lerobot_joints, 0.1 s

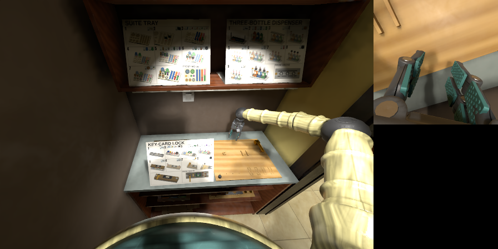R joints 91 49 64 77 -83 -65 63, 841 -431 90, -1 1 -100, 60 80 0, 48. Torso joints 835. Base. Camera 135 -6 842, 76 -3 -65, -5 -100 0
{"j1.pos": 90.8, "j2.pos": 49.2, "j3.pos": 63.6, "j4.pos": 77.2, "j5.pos": -82.9, "j6.pos": -65.2, "j7.pos": 62.9, "grip.pos": 43, "t1.pos": 834.7, "forward.pos": 0.0, "left.pos": 0.0, "turn_left.pos": 0.0}

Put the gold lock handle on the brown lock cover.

{"j1.pos": 90.7, "j2.pos": 51.9, "j3.pos": 63.3, "j4.pos": 75.5, "j5.pos": -82.3, "j6.pos": -64.9, "j7.pos": 49.7, "grip.pos": 43, "t1.pos": 834.7, "forward.pos": 0.2, "left.pos": 0.0, "turn_left.pos": 0.0}
